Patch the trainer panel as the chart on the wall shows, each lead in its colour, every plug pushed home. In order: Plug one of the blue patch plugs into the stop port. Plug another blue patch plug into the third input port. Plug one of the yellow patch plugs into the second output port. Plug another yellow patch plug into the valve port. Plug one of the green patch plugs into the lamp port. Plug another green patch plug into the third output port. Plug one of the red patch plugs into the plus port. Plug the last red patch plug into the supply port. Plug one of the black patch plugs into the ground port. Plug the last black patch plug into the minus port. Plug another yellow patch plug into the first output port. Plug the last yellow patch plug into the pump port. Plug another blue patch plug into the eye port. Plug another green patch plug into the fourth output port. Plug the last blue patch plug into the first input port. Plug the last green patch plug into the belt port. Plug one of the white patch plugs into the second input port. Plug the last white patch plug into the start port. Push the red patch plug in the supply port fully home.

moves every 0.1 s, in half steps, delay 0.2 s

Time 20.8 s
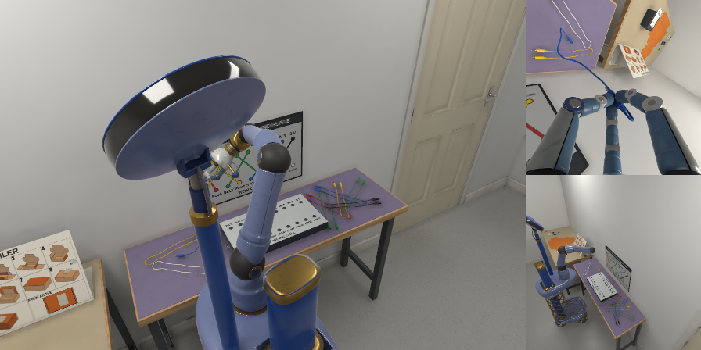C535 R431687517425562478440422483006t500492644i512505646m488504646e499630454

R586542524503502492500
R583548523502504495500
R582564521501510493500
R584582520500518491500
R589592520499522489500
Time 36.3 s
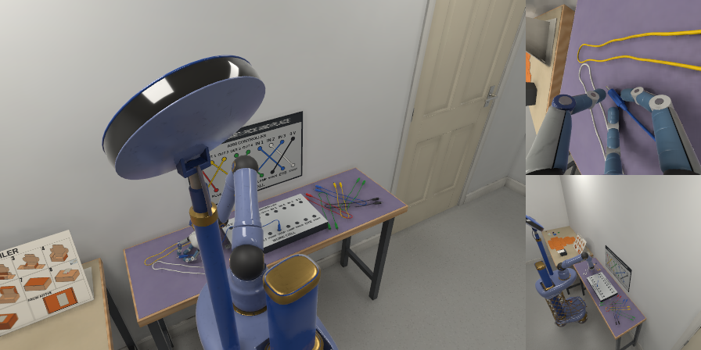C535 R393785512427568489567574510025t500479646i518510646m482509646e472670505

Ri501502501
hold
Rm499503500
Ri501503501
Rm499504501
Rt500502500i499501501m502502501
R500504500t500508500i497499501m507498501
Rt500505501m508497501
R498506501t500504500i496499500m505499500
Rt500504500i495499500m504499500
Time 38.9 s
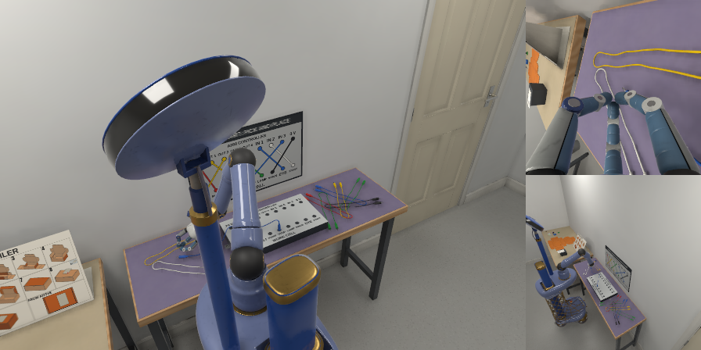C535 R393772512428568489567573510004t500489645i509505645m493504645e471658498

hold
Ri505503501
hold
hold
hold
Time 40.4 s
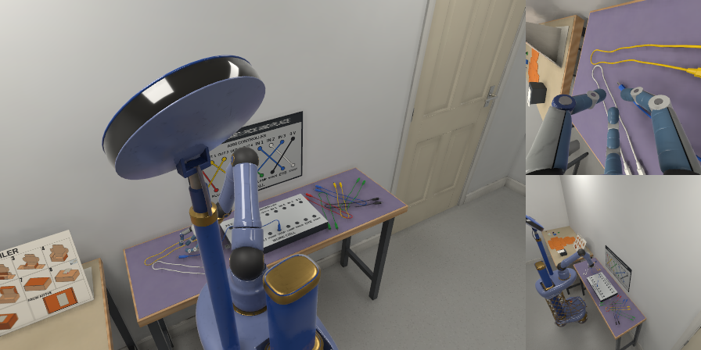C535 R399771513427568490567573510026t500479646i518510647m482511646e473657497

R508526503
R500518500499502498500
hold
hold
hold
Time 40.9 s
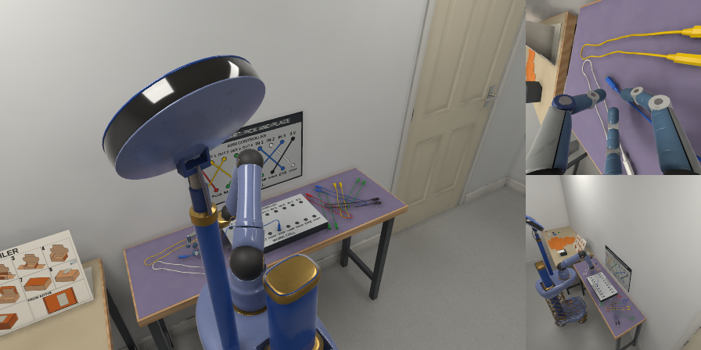C535 R404777514428568490568573508026t500479646i518510647m482511646e477660499

hold
R475508495500498500500
R451516491501496502500
R445528489501496502500
R457534490500496500500
R474534493
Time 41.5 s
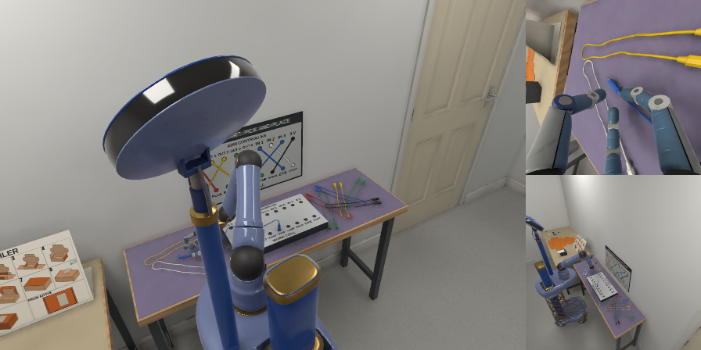C535 R399778512427568489567573509026t500479646i518510647m482511646e475662501

R485528496
R495516498
hold
Ri501503501
Rm499503502
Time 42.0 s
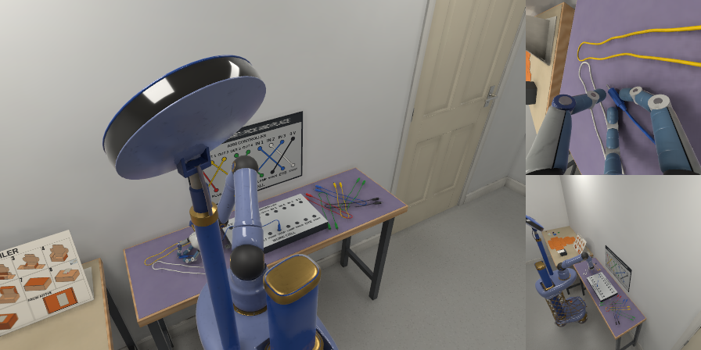C535 R393785511428568488567573511024t500479646i518508646m482509646e472670505

Ri501504501
Ri501505501m499504502
hold
Ri501506501m498505501
Rt500502500i498503501m502502501
R499504503t500507501i496500501m504500501
Rm504499501
R497506504t500505500i495499500m505499500
R498506501t500504500i495499500m506499500
Rt500502499i499501500m502501499
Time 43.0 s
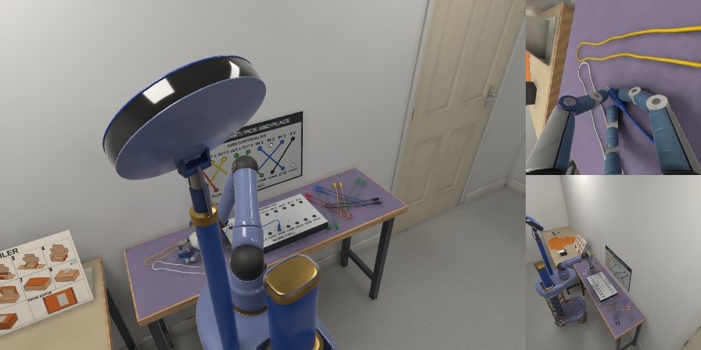C535 R393785511428568488567573511018t500484647i516507647m484507647e472670505

Rt500504498i495500498m505499498
Rt500505497i493499496m507498496
R500500500t500505498
R500492500m507498497
R500482500i493499498
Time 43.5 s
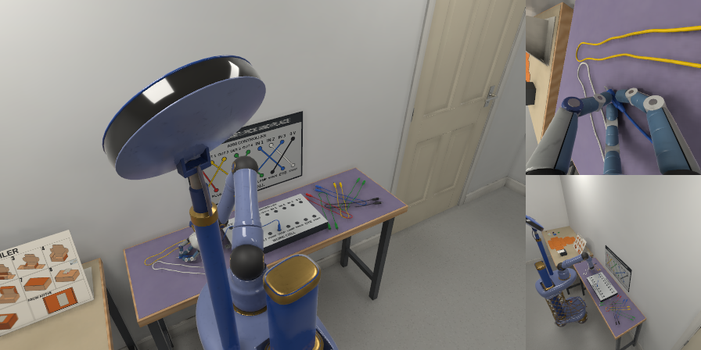C535 R393786511428568488567573511009t500489645i513505645m488504646e472671506

R500470500i493498497
R500460500t500501499m507499497
R500446500
R500436500
R500456500t500501500
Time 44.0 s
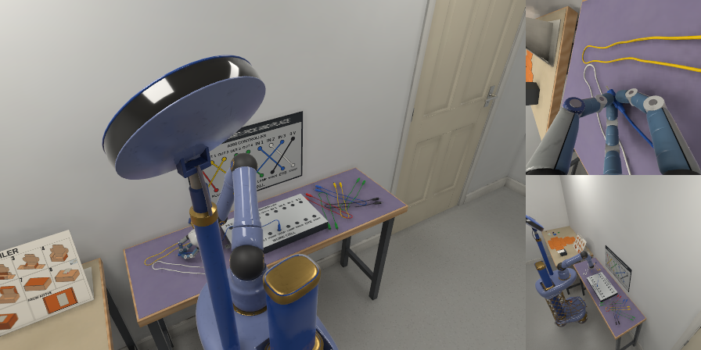C535 R393780511428568488567573511007t500492645i513505645m488504645e471665503

R499484498m508499497
hold
hold
R503462501
R507422505503498501500
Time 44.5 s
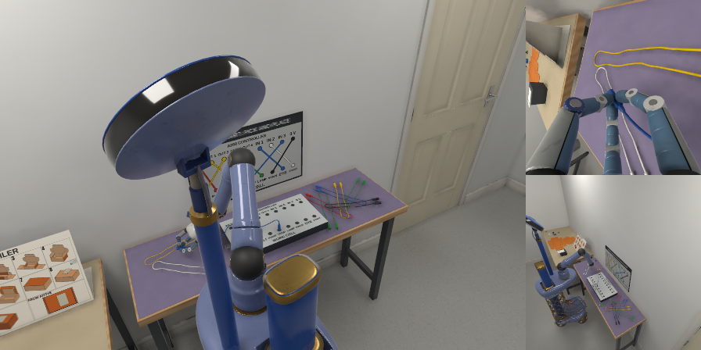C535 R393772511428568488567573511007t500492645i513505645m489505646e470657498

R521396512513492500500i492498497
R538392519526484498500
R563406531538474499500
R579428541546468497500
R594450549549466495500i492498496
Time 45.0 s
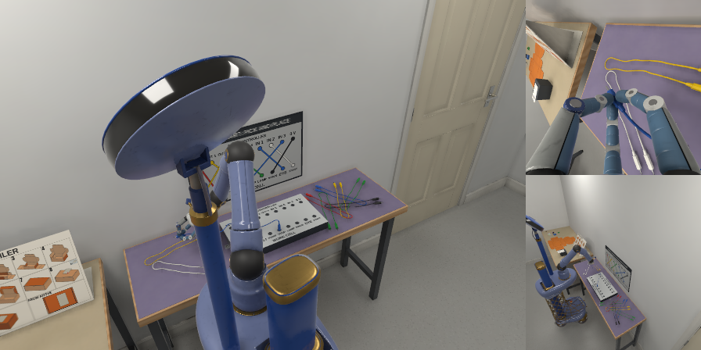C535 R396755513428569490567572518007t500492645i513505646m489505646e471642483

R602466552548464494500
R608476555547464495500
R613484560546466493500
R615490561547466490500
R617494560547466490500e548510503
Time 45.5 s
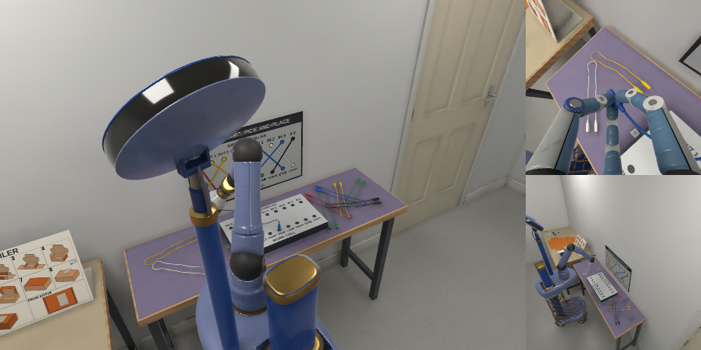C535 R421739526432573501555550567007t500492645i513505646m489505646e479634472

R619496559544464489500e554516509
R623500562545464487500
R620502561545466487500m508499496
R617506560543466487500
R614508557540466487500
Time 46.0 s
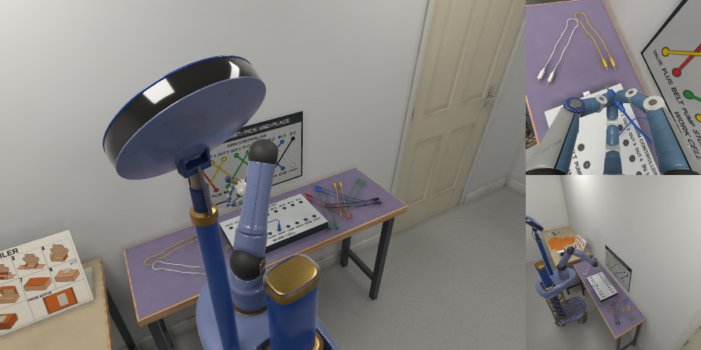C535 R452738543437577511531512594007t500492645i513505646m489505646e491637473

R612510558541468484500t501500500m508500497
R614512557542466481500
R614514557542464481500
R611518556542464481500
R603524554541466479500
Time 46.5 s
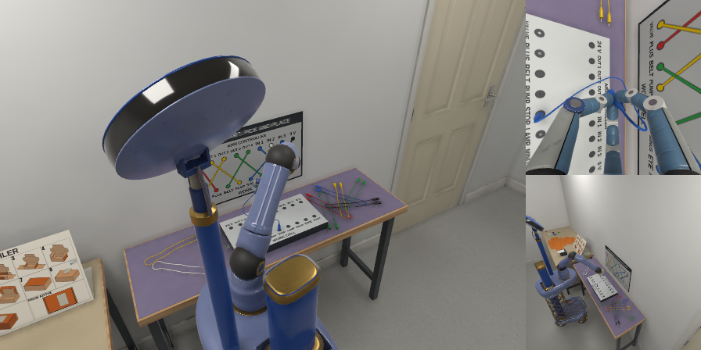C535 R483740559441578522499473596007t500492645i513505646m489505646e505646479

R597530550543466478500i491499496
R590536546542466477500
R581548542541464475500
R567560536539466476500
R545570527530474480500
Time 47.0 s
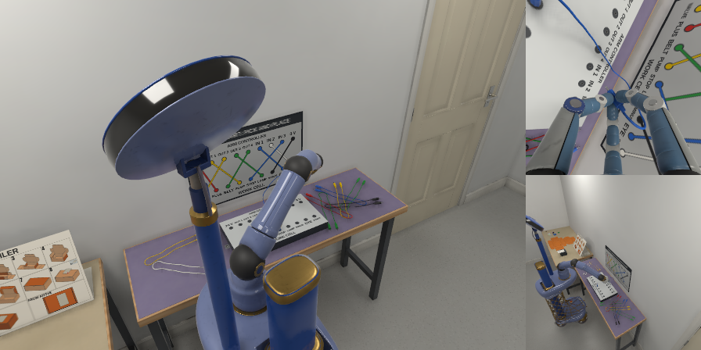C535 R510747573446578532463444574007t500492645i512505646m489505646e519662484

R526574516520484486500
R511560508512492492500
R502542504
R500520500
R498508501m509499496
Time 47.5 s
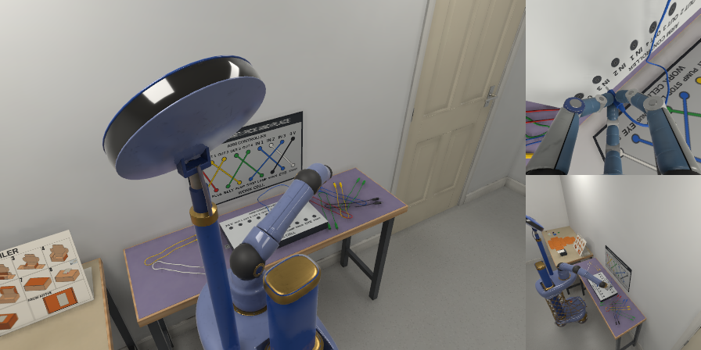C535 R521764579450577539440436549007t500492645i512505646m489505646e527677487

hold
hold
hold
hold
R503504501t500499500
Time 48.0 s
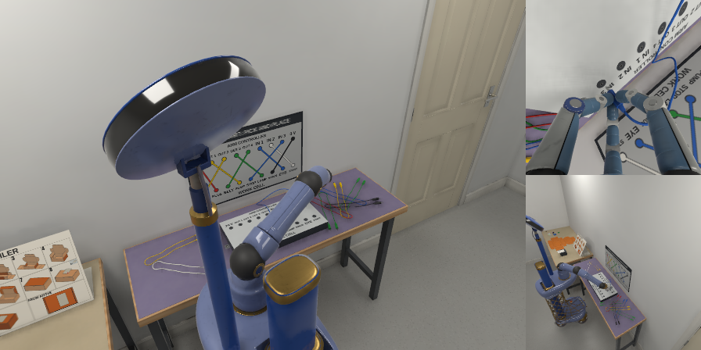C535 R521767579451577540440436549007t500492645i512505646m489505646e527679487

R505508502
R504510500
R502510499t500502499i494498497m506498497
R500508500
R500508500
R500506500i493499497m507498497
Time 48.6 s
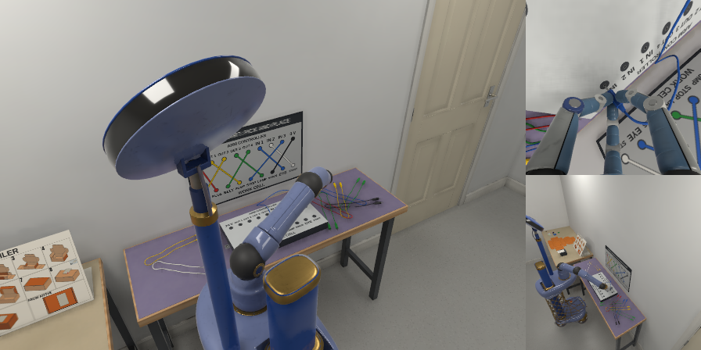C535 R522768579450577540440436549007t500491645i512505646m489505646e528680488

R500506500
hold
hold
hold
hold
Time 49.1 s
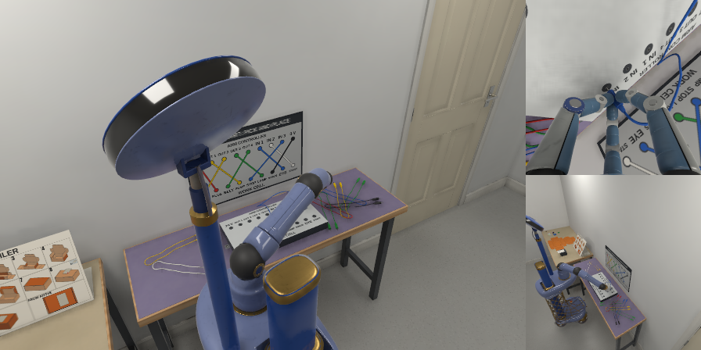C535 R522770579450577540440436549007t500492644i513505646m488505646e528681488

Rm507499497
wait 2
R500502500t500503499i490497495m510497495
R500506500t500504498i489496494m511496494
R500508500
R500510500
Rt500502499i489496495m511497495
Rt500502499i491497496m509497496
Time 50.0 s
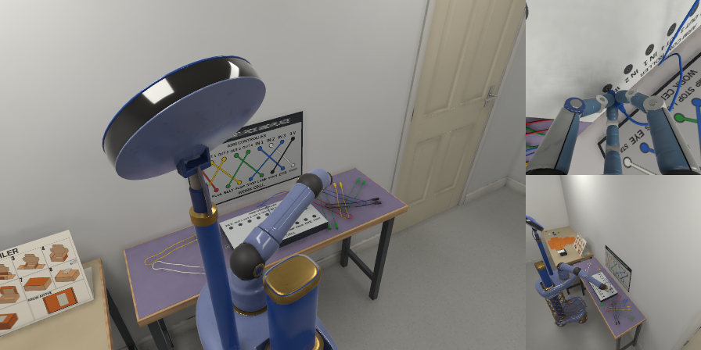C535 R522771579450577540440436549005t500493644i512505645m489505645e528682488

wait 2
Rt500500499i492497496m508497496
Rt500495502i498501499m502501499
Rt500488503i504504501m495505501
Rt500487504i506506502m493506502
Ri507506502m492506502
R498500501t500496501i505505502
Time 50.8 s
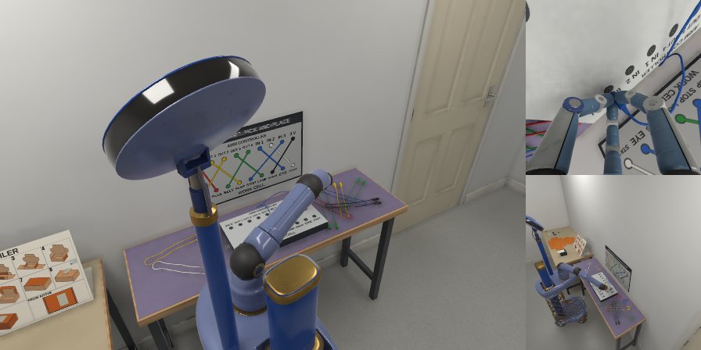C535 R522771579450577540440436549007t500490645i512505645m490505645e528682488

Ri502501501m498501501
hold
R498496501496490488500i499499500
R495492503488472468500
R488488508479456450500
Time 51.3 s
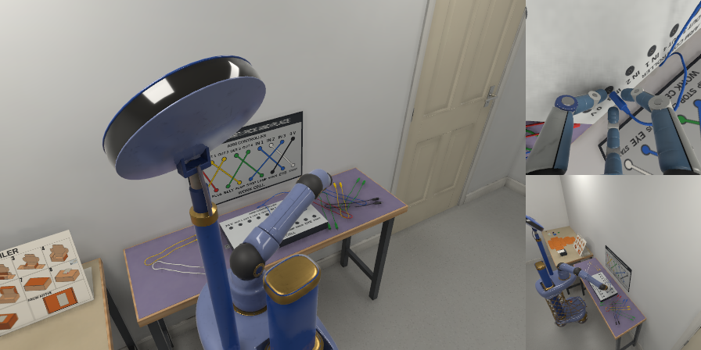C535 R522772579450577540440436549025t500481647i518511647m482510647e528682488

R487486511475448441500
R487488511475448441500
R488490508478452446500
R489492505482462455500
R493494504488474468500
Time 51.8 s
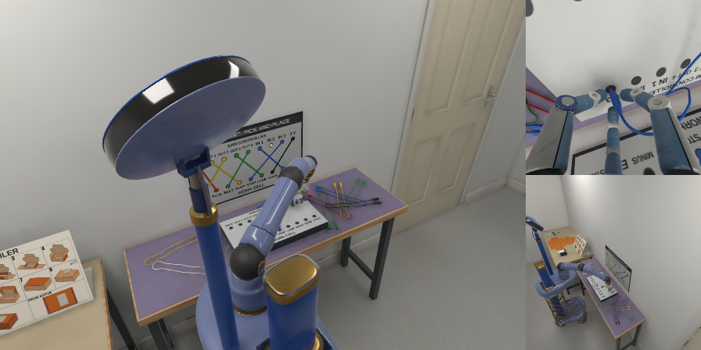C535 R521770580477596512407474527024t500481647i517510647m482510647e511681500

R496496502492484479500
hold
R500498500
hold
hold
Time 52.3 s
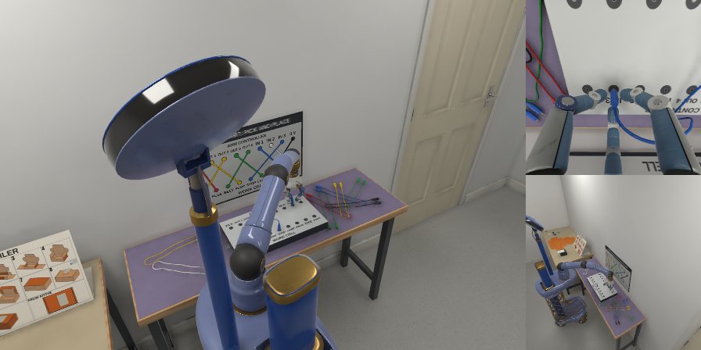C535 R520769581500600500400500507024t500481647i517510647m482510647e500682505

hold
R498498501t500506500i495497500m505497500
hold
R497498499t500506500i495497500m506497500
Rt500506500i495497500m506497500
R500500500t500506500i495497500m506497500
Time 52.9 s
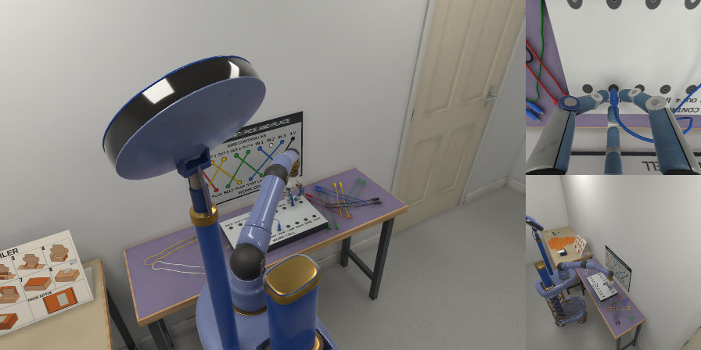C535 R520769581500600500400500507016t500485647i514508647m485508647e500682506

Rt500501499i498499499m502499499
R500502500t500505497i492495495m508495495
R500504500t500511493i485491490m515491489
R502504499t500515492i481489488m519489487
R502508499m518490488
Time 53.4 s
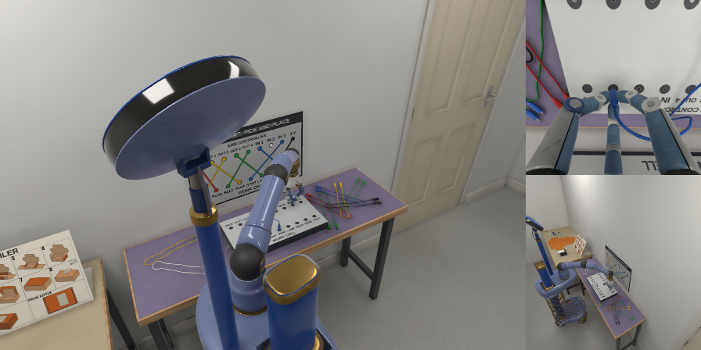C535 R520769581500600500400500507009t500488647i511507647m489506648e500682505

R502512499i482491489
R502518499
R502520499t500513493
R500524500
R500522500
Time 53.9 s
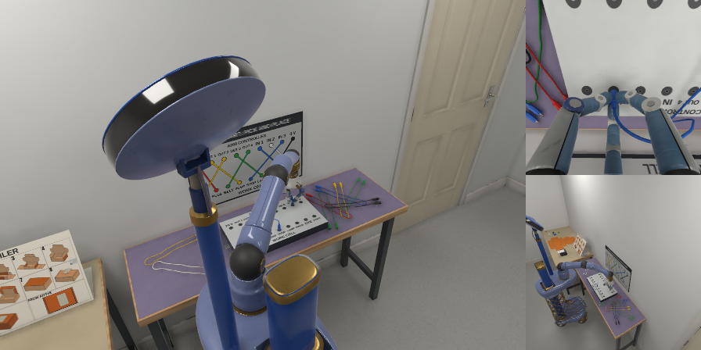C535 R520770580500600500400500507007t500489646i511506646m490506646e500683506

hold
hold
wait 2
R500510500t500507496i491495495m509495495
R500506500t500501500i499500500m501500500
R500504500t500499500i501500500m499500500
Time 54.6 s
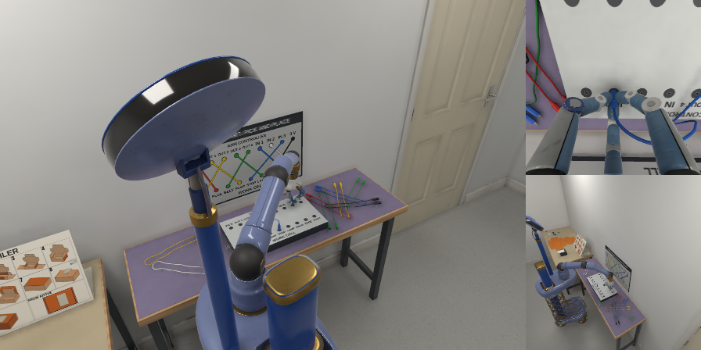C535 R520771580500600501400500507007t500489646i511506646m490506646e500683506

R499502498t500498500i501501500m499501500
R499498498t500498500i501501500m499501500
R500492500t500498500i502501500m498501500
R500480500t500492500i506504500m493504500
R500468500m494503500
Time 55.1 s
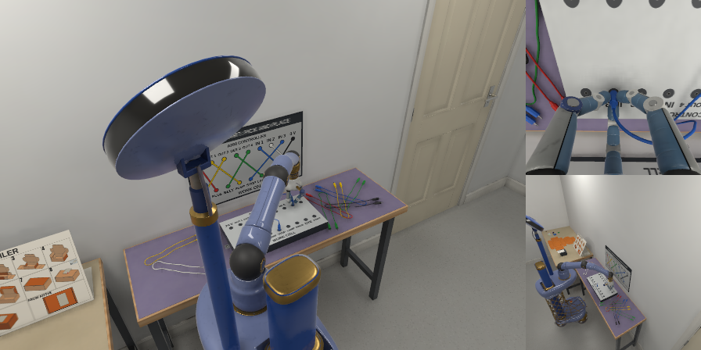C535 R520771580500600500400500507012t500486647i513507647m487507647e500683506

R500454500
R495440498i502501500
R473426491502496495500
R445420480505492488500
R414436467507488483500
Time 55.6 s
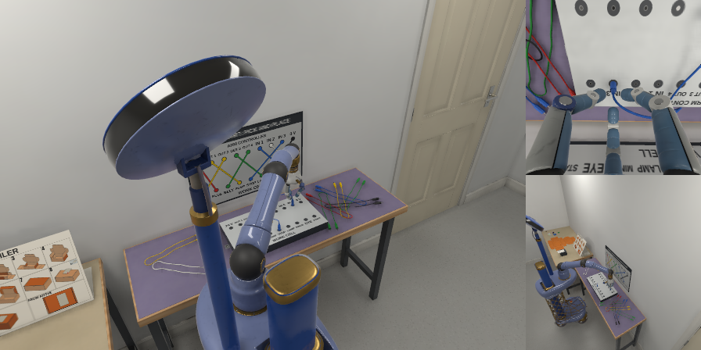C535 R519760580501600501400500507026t500479647i518511647m482510647e499678504

R392460458508484480500
R378478454508484480500
R376484453506486481500
R377490455504486482500
R381494454504488482500
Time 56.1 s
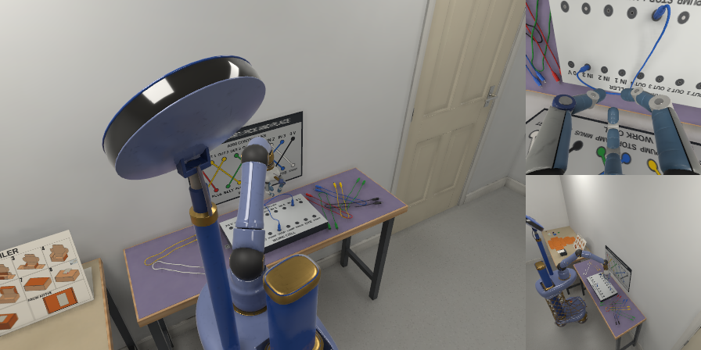C535 R494748570516598510401516496026t500479647i518511647m481510647e483652493

R379498455504488482500
R377500455503488483500
R377502455502488481500
R379502455502490481500
R382504456504490482500
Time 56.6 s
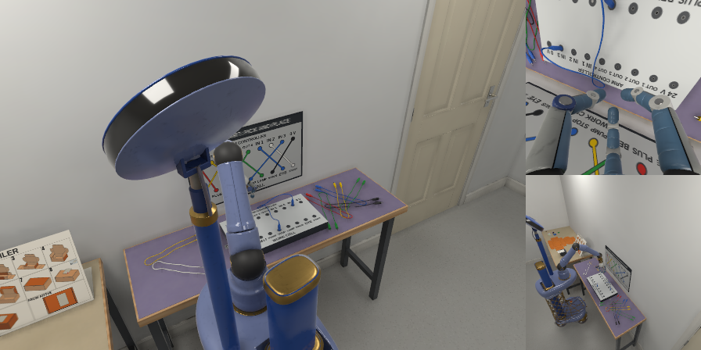C535 R463747558530594517407533486026t500479647i518511647m481510647e462643483

R384506455503488483500
R380510453502488481500
R376514453503488479500
R377516455503488479500
R382522456503488479500
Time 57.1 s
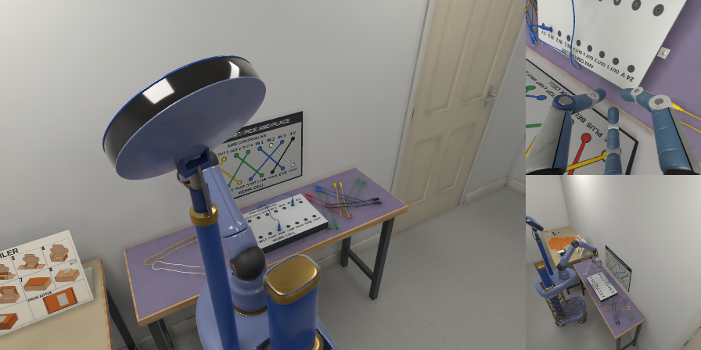C535 R432748546544587523415549478026t500479647i518511647m481510647e442645477

R385530459503490479500
R388542460502488477500
R403566463501488475500
R424586473501488475500
R458588488502490481500
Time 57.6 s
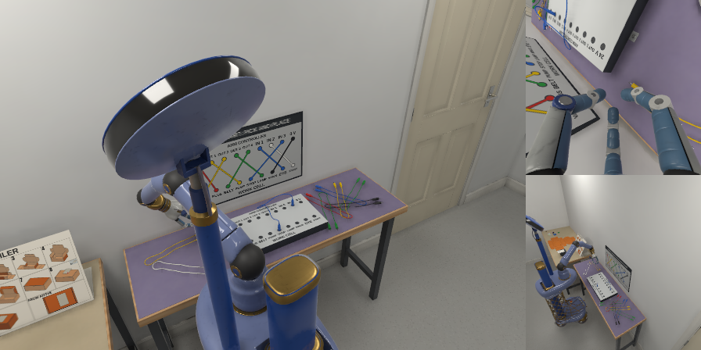C535 R402756535558576530430565471026t500479647i518511646m481510647e420659474

R487578497
R504560503501498497500
R506540504
R504520503
R503506501
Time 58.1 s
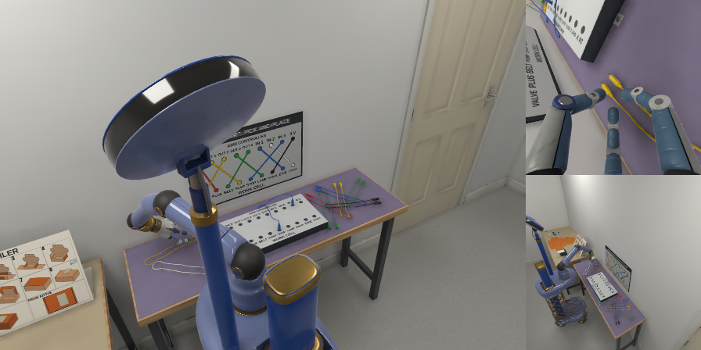C535 R395775533565568534440573468026t500479647i518511646m481510647e406681474

hold
hold
hold
R524506512
R545516522
R551528526
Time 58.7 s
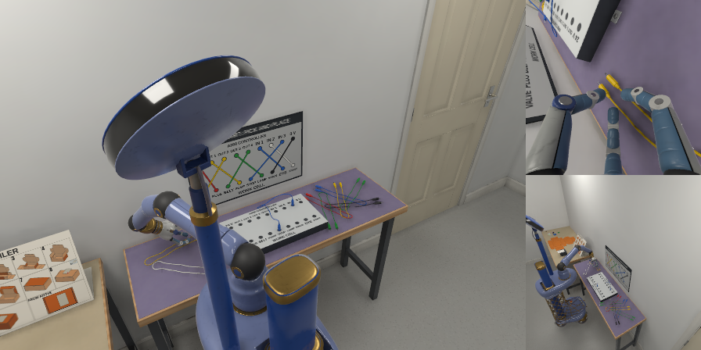C535 R395777533565568534440573468026t500479647i518511646m481510647e406683474

R541536520
R526536512
R514528506
R506516504
hold
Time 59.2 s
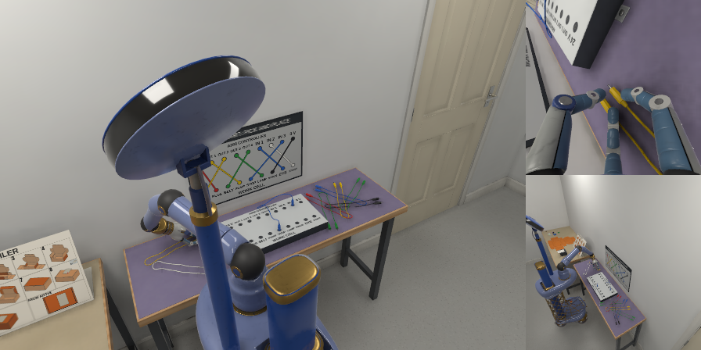C535 R405784538565568534440573468026t500479647i518511646m481510647e408684478

Ri500502501
Ri500503501m499503501
hold
R504504503500502500500i500504501m499504501
hold
Ri500505501m499505501
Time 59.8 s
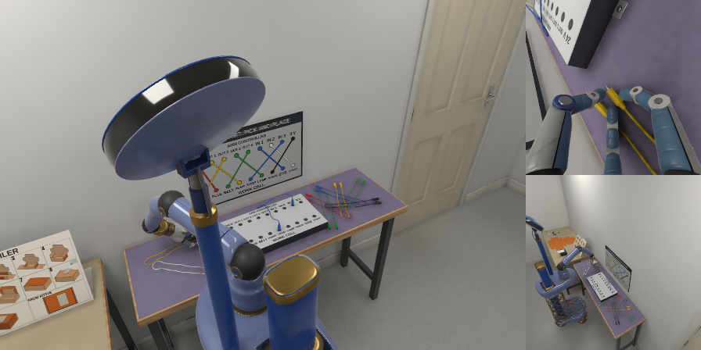C535 R406786538564568534440573468025t500479647i518508646m482508646e408685479

hold
Rt500503500i498502501m501502501
R504506500t500505500i493498501m503499501
Ri496499501
R505506502t500505500i495499500m504499500
R505506502t500505500i495499500m505499500
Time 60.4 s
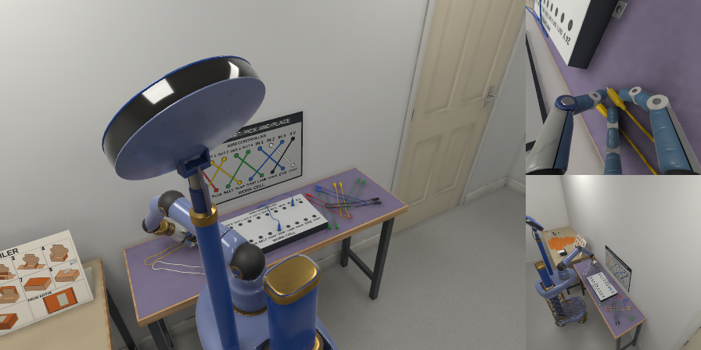C535 R406786538565569534439573468020t500482647i516507647m483508646e408685479

hold
Rt500501500i498501500m501502500
R503504501t500504498i494499497m506499498
R503502501t500506497i491497495m509498496
R503494501i491497496
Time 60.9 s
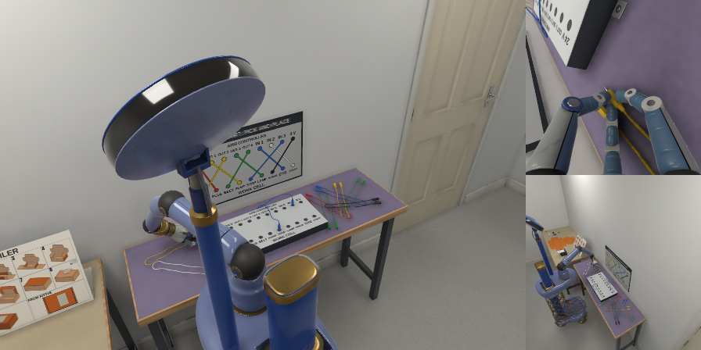C535 R406786538565568534439573468011t500487647i512505647m486505646e408685479

R502484499
R500472500m508498497
R500460500
R500444500
R500436500
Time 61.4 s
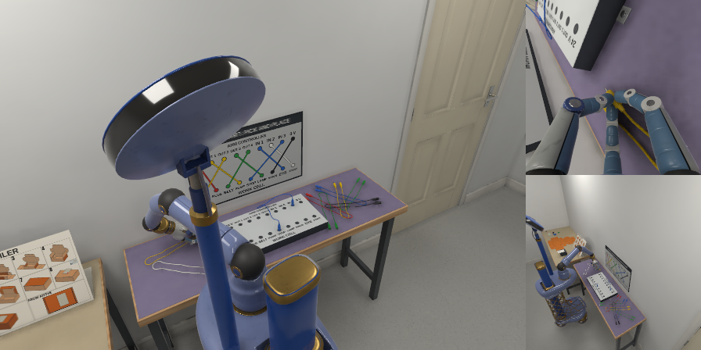C535 R406783538565568534439573468006t500492644i511504646m487505646e409683479

R500456500
R500484500
R500498500
hold
R500492500
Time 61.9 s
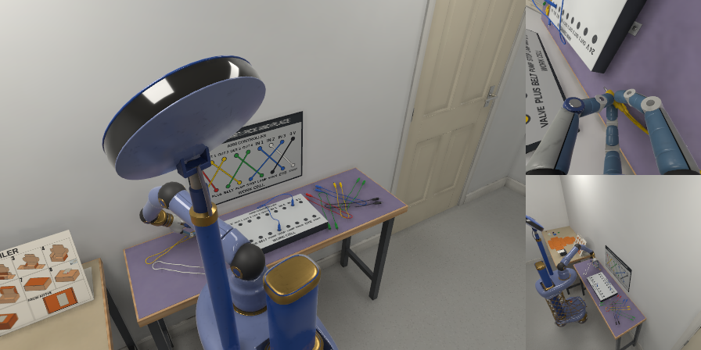C535 R406772538565568534439573468006t500492644i511504646m487505646e411675477

R500462500
R504424500501500502500
R514394502501502511500
R525382505503506523500
R546394511504510538500
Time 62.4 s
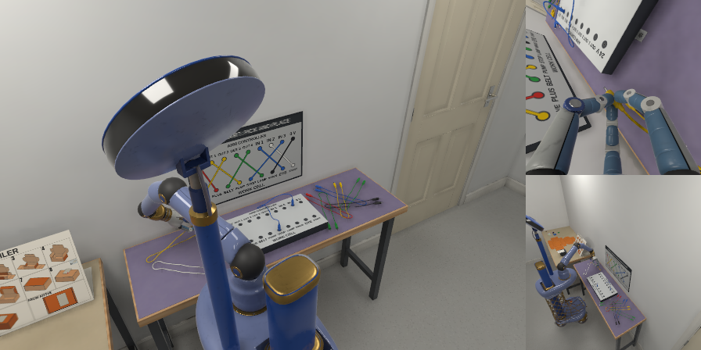C535 R406764538564569534439573468006t500492644i511503646m487505646e413669475

R564414515505512549500i492499497
R579440519503514555500m508497496
R586460520500516558500
R590480520497518557500
R594490522496518558500
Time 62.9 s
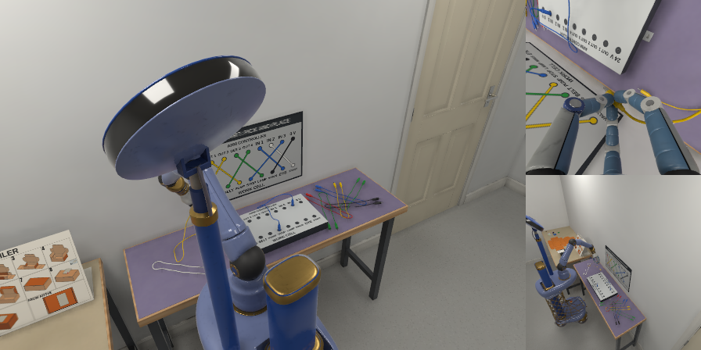C535 R421740542535588532412543478006t500492644i511503646m487505646e437642469

R596498521495518556500
R596504521492518555500m508498497
R594514522490518556500t500501500i495498497
R594522522488518557500
R591532521487518558500t500496503i503502502m498502503
